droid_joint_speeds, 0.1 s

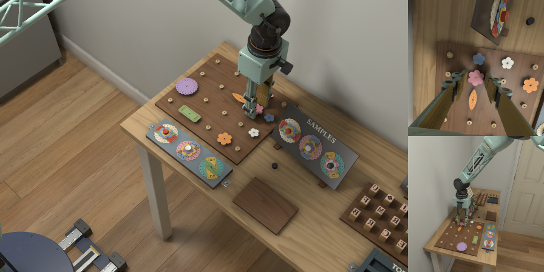R joints 25 61 79 0 40 66, 867 -389 41, 0 0 -100, -100 0 0, 48. Torso joints 207. Base. Camera 76 -903 1185, 43 40 -81, 67 -74 -1

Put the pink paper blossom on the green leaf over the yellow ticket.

[0.02, 0.00, 0.01, 0.06, -0.02, -0.06, 0.79, 0.000, 0.000, 0.000, 0.00]
